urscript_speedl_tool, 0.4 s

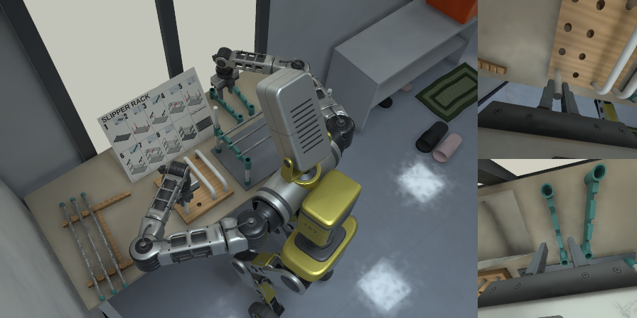R -55 1461 1239, 0 100 0, 76 0 64, 40. L -192 1451 733, -1 100 0, 79 0 61, 15. Base. Camera 1573, 0 85 53, 100 0 0

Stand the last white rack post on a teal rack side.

speedl(in_tool([0.000, 0.000, 0.000, 0.00, 0.00, 0.00]), a=5) # right
rq_move(163) # right
speedl(in_tool([-0.001, 0.011, -0.095, 0.00, 0.00, 0.00]), a=5) # left
rq_move(255) # left
set_base([0.000, 0.000, 0.000])
